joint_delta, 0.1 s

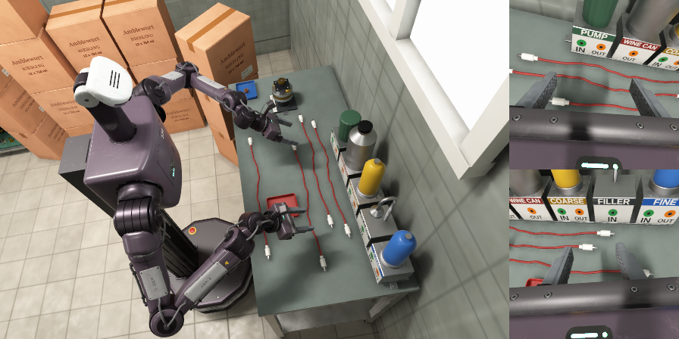R joints -5 44 -11 129 -24 -51 -120, 527 -194 177, 82 15 -55, 17 -99 -1, 57. L joints 30 58 -47 124 -29 -57 -79, 551 175 176, 80 -6 -59, 2 -99 14, 99. Torso joints 809. Base. Camera 429 -625 1198, -4 54 -84, 98 -13 -13

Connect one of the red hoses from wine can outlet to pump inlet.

R528488421467629439441500 L536476384490639438375467 T501 B500500500
